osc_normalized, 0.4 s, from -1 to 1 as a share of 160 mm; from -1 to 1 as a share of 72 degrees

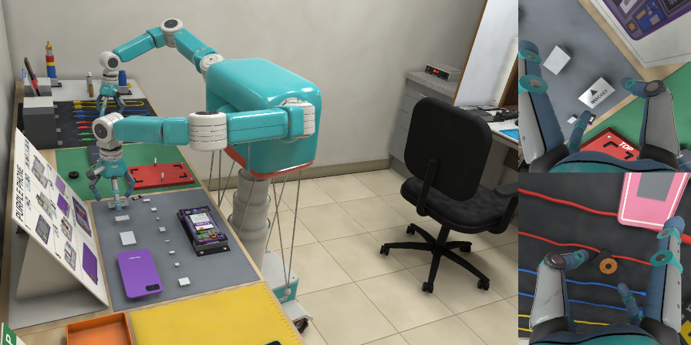R 383 -560 36, 5 7 -100, 80 -60 0, 62, tips 0 -38 123, 92 0 112, 0 38 123, -92 0 112. L 552 99 40, 0 0 -100, 99 -12 0, 64, tips 0 39 123, 96 0 108, 0 -38 123, -96 0 108. Base. Camera 833 1233 740, -50 -73 -46, -85 52 11

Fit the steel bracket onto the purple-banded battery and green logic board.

[0.000, 0.000, 0.000, 0.000, 0.000, 0.000, 0.01, 0.000, 0.000, 0.000, 0.000, 0.000, 0.000, 0.000, 0.000, 0.000, 0.000, 0.000, 0.000, -0.060, 0.013, -0.078, 0.000, 0.000, 0.000, -0.01, 0.000, 0.000, 0.000, 0.000, 0.000, 0.000, 0.000, 0.000, 0.000, 0.000, 0.000, 0.000, 0.000, 0.000, 0.000]
